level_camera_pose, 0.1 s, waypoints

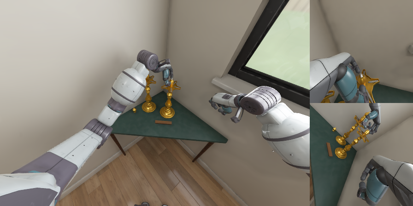R 375 507 403, 30 94 17, -49 0 87, 0, tips 24 45 133, 27 71 136, 9 55 93. L 108 454 605, 41 90 -13, -31 0 -95, 28, tips 24 -25 133, 24 -91 135, 8 -54 92. Base. Head 6 48. Camera 804, 0 74 67, 100 0 0
R594627351530594517451500587000t500500500i500500500m500500500 L527614401541590487469500405028t500500500i500500500m500500500 B500500500 E500500

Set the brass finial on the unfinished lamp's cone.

L526613401540591487469500405028 E496500
